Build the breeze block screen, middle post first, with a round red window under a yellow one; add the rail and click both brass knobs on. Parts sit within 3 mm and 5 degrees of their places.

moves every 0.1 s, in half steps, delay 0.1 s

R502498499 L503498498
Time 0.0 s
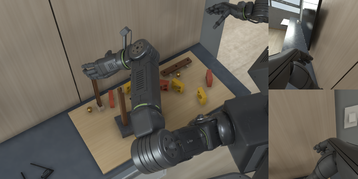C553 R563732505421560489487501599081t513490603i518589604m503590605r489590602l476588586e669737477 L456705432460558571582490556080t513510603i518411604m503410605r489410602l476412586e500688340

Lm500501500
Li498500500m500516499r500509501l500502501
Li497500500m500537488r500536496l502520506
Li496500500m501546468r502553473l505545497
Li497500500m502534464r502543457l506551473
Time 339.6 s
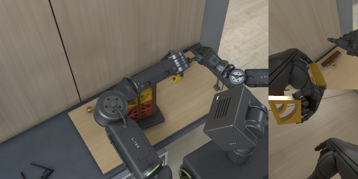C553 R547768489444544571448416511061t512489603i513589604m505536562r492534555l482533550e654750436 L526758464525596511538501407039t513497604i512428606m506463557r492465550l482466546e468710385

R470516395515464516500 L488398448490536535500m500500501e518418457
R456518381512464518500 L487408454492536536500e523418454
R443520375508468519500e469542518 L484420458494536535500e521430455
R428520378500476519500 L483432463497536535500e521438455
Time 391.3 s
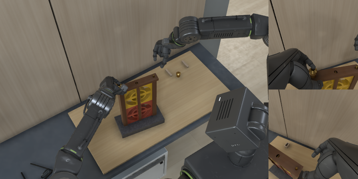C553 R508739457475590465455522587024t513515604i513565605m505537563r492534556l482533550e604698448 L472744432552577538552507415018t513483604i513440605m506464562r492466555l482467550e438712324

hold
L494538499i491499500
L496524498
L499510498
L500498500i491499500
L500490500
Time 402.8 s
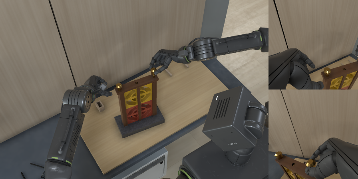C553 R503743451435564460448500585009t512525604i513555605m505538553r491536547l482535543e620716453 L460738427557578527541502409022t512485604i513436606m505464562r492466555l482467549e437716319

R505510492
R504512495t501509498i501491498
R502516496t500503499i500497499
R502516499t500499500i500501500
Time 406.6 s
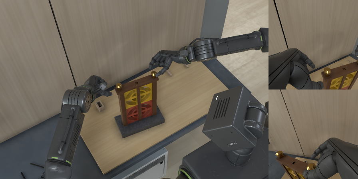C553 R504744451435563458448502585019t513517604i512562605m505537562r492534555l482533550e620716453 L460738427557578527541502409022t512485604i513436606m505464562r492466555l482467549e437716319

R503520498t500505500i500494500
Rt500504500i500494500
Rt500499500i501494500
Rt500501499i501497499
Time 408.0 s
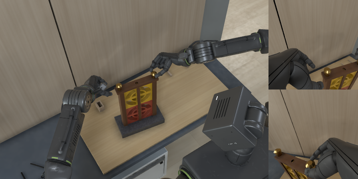C553 R503747451435563459448502585011t512522604i513554605m506537558r492535552l482533547e620718454 L460738427557578527541502409022t512485604i513436606m505464563r492466555l482467549e437716319

Rt499499500i500501500 L459438477
R504494499t500498500i500502500 L460440478i500497500
R508472502t500498500i500503500 L473458484
R517446508t500501500i500499500e516474487
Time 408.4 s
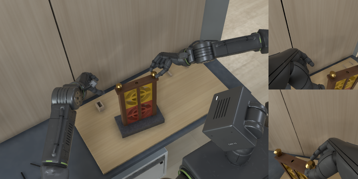C553 R503746451435563459448502585014t511520604i513556606m506537558r492534552l482533547e620718454 L454729424557578527541502409032t512492604i513430605m505464563r492466555l482467549e437716318

R534424519t501496500i500505500m500500502r500500502l500500501
R549418528t501490500i500511500
R556428531t501488500i500514500l500500501
R550444529m500500502r500500502l500500501
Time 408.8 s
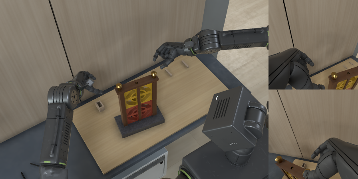C553 R509735454435563459448502585024t512514604i513564606m506537560r492534554l482533548e624714451 L453727423557578527541502409032t512492604i513429605m505464563r492466555l482467549e437716318

R534466519l500500501
Rl500500501
R506494501l500500501
Rl500500501
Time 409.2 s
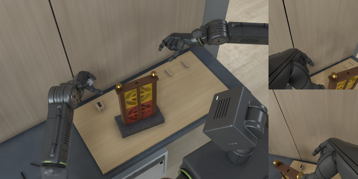C553 R514729458435563459448502585033t513508604i513571606m506537562r492534555l482533549e629715449 L453727423557578527541502409032t512492604i513429605m505464563r492466555l482467549e437716318

hold
hold
Rm500500501
hold
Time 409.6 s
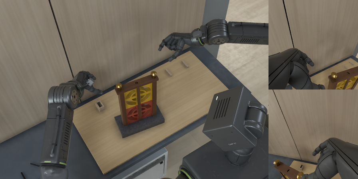C553 R514729458435563459448502585034t513508604i513571606m506537562r492534555l482533550e630715449 L453727423557578527541502409032t512492604i513429605m505464563r492466555l482467549e437716318

hold
hold
hold
hold
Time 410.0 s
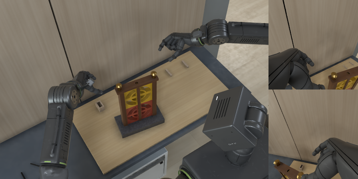C553 R514729458435563459448502585034t513508604i513571606m506537563r492534555l482533550e630715449 L453727423557578527541502409032t512492604i513429605m505464563r492466555l482467549e437716318

done
